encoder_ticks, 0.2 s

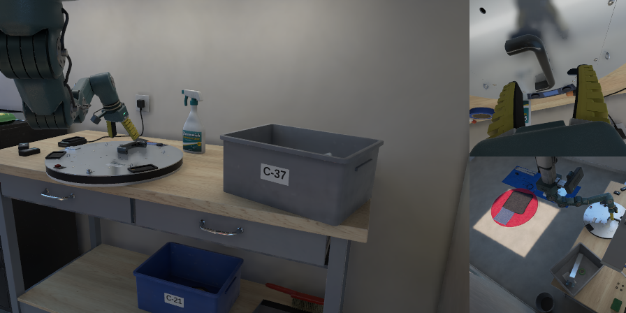R joints -33 36 35 31 -13 -81 33, 582 248 95, 42 0 -91, 0 100 0, 82. Torso joints 347. Base. Camera -540 -649 398, 90 35 -26, 37 -93 3
1669,2461,2447,2404,1895,1122,2420,82,347,0,0,2048

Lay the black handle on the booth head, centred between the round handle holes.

1658,2424,2517,2449,1894,1041,2412,92,347,0,0,2048
